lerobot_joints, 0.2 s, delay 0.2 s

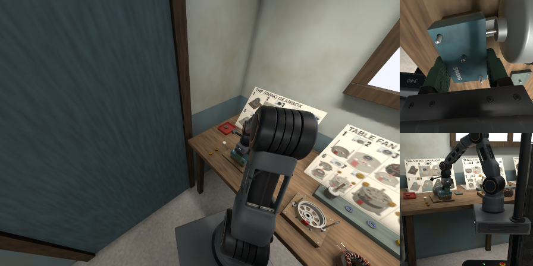R joints 34 16 118 0 45 -53, 379 -217 72, 0 0 -100, 33 -94 0, 57. Torso joints 396. Base. Camera 19 141 650, 70 -22 -68, -30 -95 0
{"j1.pos": 34.1, "j2.pos": 16.2, "j3.pos": 118.5, "j4.pos": -0.3, "j5.pos": 45.5, "j6.pos": -53.4, "grip.pos": 61, "t1.pos": 396.0, "forward.pos": 0.0, "left.pos": 0.0, "turn_left.pos": 0.0}

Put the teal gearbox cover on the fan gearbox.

{"j1.pos": 34.1, "j2.pos": 16.3, "j3.pos": 118.6, "j4.pos": -0.3, "j5.pos": 45.2, "j6.pos": -53.2, "grip.pos": 74, "t1.pos": 395.7, "forward.pos": 0.3, "left.pos": 0.0, "turn_left.pos": 0.0}
